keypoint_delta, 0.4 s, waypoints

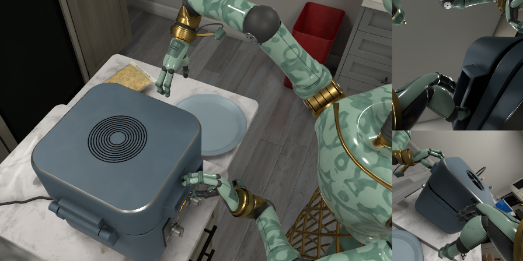R -53 715 717, 0 100 0, -59 0 -80, 68, tips 13 -1 105, 18 79 105, 3 80 105. L -21 742 430, -100 0 -3, 0 100 0, 39, tips 13 -17 104, 18 -68 106, 3 -69 106. Camera 975, 0 78 62, 100 0 0

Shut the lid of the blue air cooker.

R501500500503499504497499497t500500500i500500500m500500500 L502499501499507500499495500t500504500i500497500m500497500
